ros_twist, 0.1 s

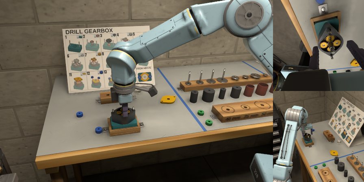R 640 -73 89, -1 0 -100, 38 -93 0, 64. Base. Camera 505 486 506, 15 -85 -50, -98 -18 1

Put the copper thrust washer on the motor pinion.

twist: {linear: {x: 0.034, y: -0.173, z: 0.123}, angular: {x: 0.02, y: -0.08, z: 0.09}}
gripper: {position: 0.057}
cmd_vel: {linear: {x: 0.000, y: 0.000}, angular: {z: 0.00}}
